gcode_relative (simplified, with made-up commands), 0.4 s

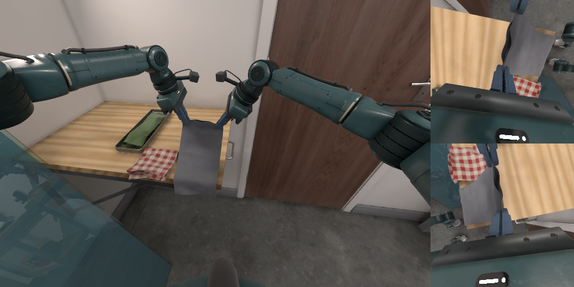R 602 4 965, 21 51 -84, 98 -11 18, 3. L 616 122 967, 14 -29 -95, -98 11 -17, 3. Base. Head 2 38. Camera 116 3 1260, 79 3 -61, 4 -100 0

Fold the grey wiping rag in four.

T1 G91 G1 X9.7 Y-0.8 Z0.1 A0.0 B0.4 C0.0 S3.2
T2 G91 G1 X10.5 Y-1.7 Z0.0 A-0.5 B0.4 C0.0 S3.3
